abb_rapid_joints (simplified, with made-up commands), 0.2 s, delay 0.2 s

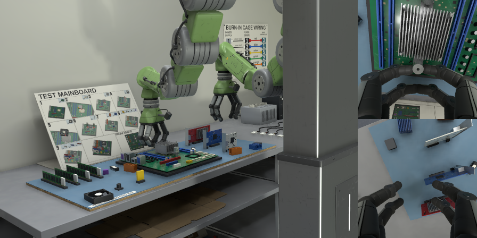R joints 19 0 42 74 114 155 20, 492 -335 979, 0 0 -100, 26 97 0, 56, tips 19 -36 146, 18 36 147, -18 36 147, -18 -36 147. L joints -24 35 7 52 141 116 82, 582 -23 902, 0 0 -100, -12 99 0, 12, tips 20 14 131, 18 -13 131, -18 -5 129, -18 5 129. Torso joints 816. Base. Camera -613 968 1258, 72 -68 -16, -69 -72 -4
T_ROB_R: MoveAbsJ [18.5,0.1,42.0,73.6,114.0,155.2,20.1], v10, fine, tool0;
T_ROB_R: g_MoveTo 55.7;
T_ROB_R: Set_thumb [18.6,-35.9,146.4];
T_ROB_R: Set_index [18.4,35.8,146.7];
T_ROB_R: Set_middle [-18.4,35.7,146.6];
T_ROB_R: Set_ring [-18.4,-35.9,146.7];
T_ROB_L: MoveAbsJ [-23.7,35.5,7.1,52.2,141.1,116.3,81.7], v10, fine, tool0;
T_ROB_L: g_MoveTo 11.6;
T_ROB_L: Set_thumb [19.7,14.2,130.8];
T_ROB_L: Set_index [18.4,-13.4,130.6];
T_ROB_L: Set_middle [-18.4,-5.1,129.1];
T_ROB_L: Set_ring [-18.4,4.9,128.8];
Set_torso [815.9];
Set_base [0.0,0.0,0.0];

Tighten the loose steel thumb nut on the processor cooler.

T_ROB_R: g_MoveTo 56.0;
T_ROB_R: Set_thumb [18.6,-35.5,146.5];
T_ROB_R: Set_index [18.4,36.1,146.7];
T_ROB_R: Set_middle [-18.4,36.1,146.7];
T_ROB_R: Set_ring [-18.4,-36.2,146.7];
T_ROB_L: MoveAbsJ [-24.1,35.7,7.6,51.1,141.2,115.9,71.0], v30, fine, tool0;
T_ROB_L: g_MoveTo 0.0;
T_ROB_L: Set_thumb [18.6,-5.0,116.9];
T_ROB_L: Set_index [18.4,14.5,110.2];
T_ROB_L: Set_middle [-18.4,19.1,109.7];
T_ROB_L: Set_ring [-18.4,-18.3,109.6];
Set_base [0.1,0.0,0.0];
